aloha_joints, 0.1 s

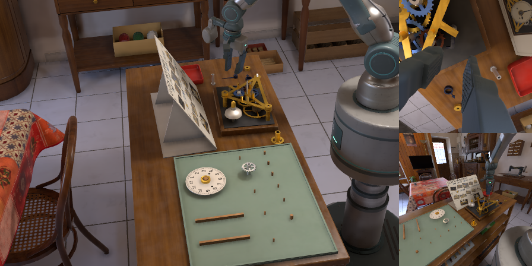R joints 22 32 104 -2 38 103, 550 -220 146, 9 -6 -99, 83 -55 11, 31. Torso joints 165. Base. Camera 554 1607 1242, 5 -79 -61, -100 -3 -5
[0.390, 0.551, 1.820, -0.039, 0.665, 1.795, 0.34, 0.165, 0.000, 0.000, 0.000]

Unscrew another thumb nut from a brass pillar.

[0.280, 0.528, 1.809, -0.092, 0.719, 2.213, 0.34, 0.165, 0.000, 0.000, 0.000]
